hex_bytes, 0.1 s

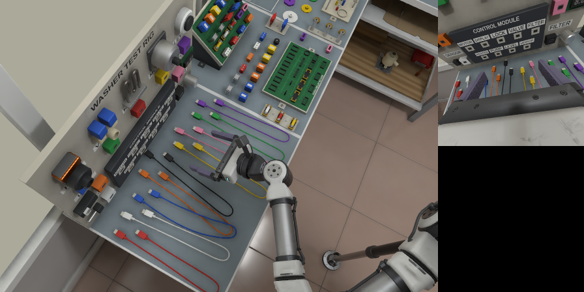R 44 930 377, -79 42 44, 48 0 88, 110. Camera 1095, 8 92 39, 100 -9 0

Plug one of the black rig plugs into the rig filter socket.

78D7D48957CB78C8135D1
